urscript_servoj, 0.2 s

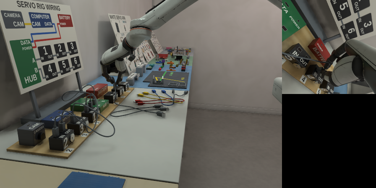R joints 2 49 76 -69 27 33, 855 -128 86, 3 -48 -88, 100 1 3, 0, tips 33 54 177, 31 82 176, 8 53 98, -14 52 85, -30 52 79. Torso joints 584. Base. Camera 486 949 344, 22 -94 -28, -97 -23 1
servoj([0.0392, 0.8572, 1.3259, -1.2030, 0.4719, 0.5698])
rq_move(255)
set_thumb([0.033, 0.054, 0.177])
set_index([0.031, 0.082, 0.176])
set_middle([0.008, 0.053, 0.098])
set_ring([-0.014, 0.052, 0.085])
set_little([-0.030, 0.052, 0.079])
set_torso([0.584])
set_base([0.000, 0.000, 0.0000])

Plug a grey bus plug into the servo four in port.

servoj([0.0391, 0.8586, 1.3276, -1.2099, 0.4723, 0.5754])
rq_move(251)
set_thumb([0.041, 0.042, 0.177])
set_index([0.030, 0.087, 0.176])
set_ring([-0.014, 0.051, 0.086])
set_little([-0.029, 0.052, 0.079])
set_base([0.000, 0.000, -0.0001])
